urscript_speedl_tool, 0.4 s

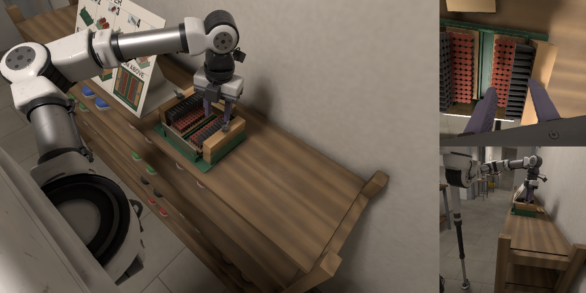R 14 482 487, 1 100 -2, 93 -1 -38, 43. Base. Camera 595, 3 79 62, 100 -4 0

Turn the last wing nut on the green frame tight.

speedl(in_tool([-0.118, 0.028, 0.002, 0.00, 0.01, -0.52]), a=5)
rq_move(154)
set_base([0.000, 0.000, 0.000])
